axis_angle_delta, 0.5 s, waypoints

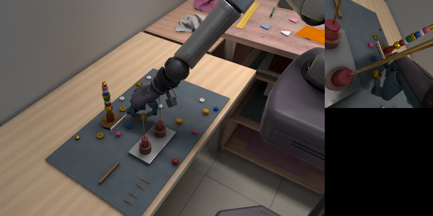R 561 34 791, 10 -10 -99, 73 69 0, 12, tips 18 27 107, 18 65 108, 6 44 63, -10 41 57, -22 41 51. Base. Camera 60 566 1512, 45 -58 -68, -79 -61 -1

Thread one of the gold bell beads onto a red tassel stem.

position: -4.9 -0.8 10.7; rotation: 0.01 0.00 -1.00 24.4; gripper: 0.6; thumb: 0.0 0.5 -0.3; index: 0.1 -0.6 -0.2; middle: 0.0 0.0 0.1; ring: 0.0 0.1 0.1; little: 0.0 0.1 0.1
base: 0.0 0.0 0.0
